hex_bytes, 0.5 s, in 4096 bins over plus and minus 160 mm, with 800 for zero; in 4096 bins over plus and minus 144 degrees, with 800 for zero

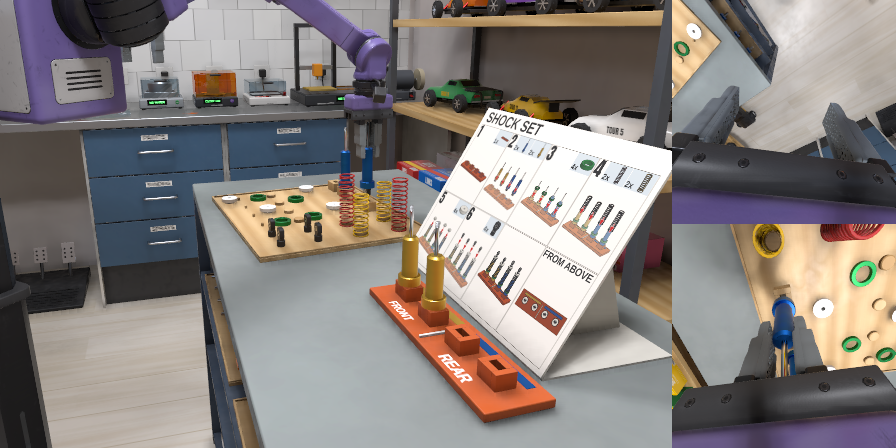R 69 259 1298, 0 100 0, -93 0 -38, 23. L -464 67 1484, 0 100 0, -88 0 48, 94. Base. Camera 1220, 0 31 95, 100 0 0

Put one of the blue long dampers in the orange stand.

A748A944D8017FF807FFF800800800800800800000800800800
